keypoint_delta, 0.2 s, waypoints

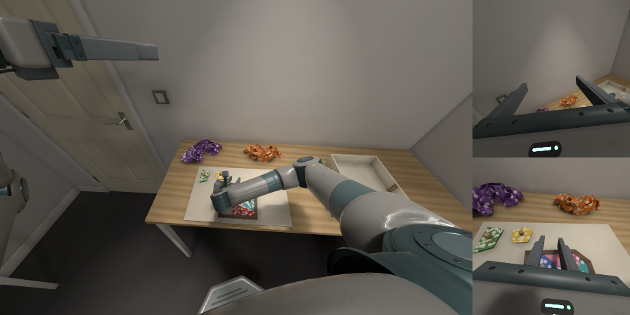R -7 693 494, 19 59 79, 97 0 -23, 35. L -217 79 372, 48 24 85, 87 -2 -49, 128. Camera 1637, 0 73 69, 100 0 0

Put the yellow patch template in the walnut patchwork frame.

R432502545539496500533496481 L498500500500500500500500500
